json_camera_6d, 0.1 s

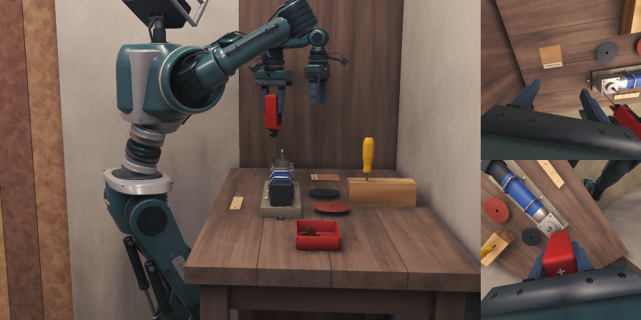R 104 -160 1844, 1 98 19, -83 -10 55, 42. L 264 -202 1999, 1 98 18, -45 16 -88, 78. Base. Camera 448, 0 -98 -18
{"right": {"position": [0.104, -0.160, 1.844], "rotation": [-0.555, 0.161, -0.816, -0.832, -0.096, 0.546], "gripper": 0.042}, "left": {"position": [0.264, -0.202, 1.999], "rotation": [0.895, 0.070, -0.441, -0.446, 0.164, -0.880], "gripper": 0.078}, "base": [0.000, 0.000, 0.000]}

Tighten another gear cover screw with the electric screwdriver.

{"right": {"position": [0.104, -0.166, 1.842], "rotation": [-0.547, 0.162, -0.821, -0.837, -0.095, 0.539], "gripper": 0.032}, "left": {"position": [0.264, -0.202, 1.999], "rotation": [0.895, 0.071, -0.441, -0.446, 0.163, -0.880], "gripper": 0.078}, "base": [0.000, 0.000, 0.000]}
